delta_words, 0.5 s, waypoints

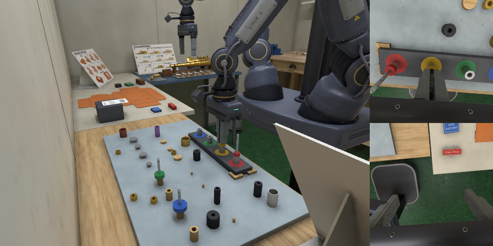R 10 88 1104, 0 100 0, -43 0 90, 110. L 101 296 611, 0 100 0, -43 0 90, 5. Base. Camera 1174, -1 37 93, 100 3 0

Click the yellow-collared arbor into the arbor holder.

R right 0 tipaway 0 L up 5 tipaway 0 open 15 B500500500
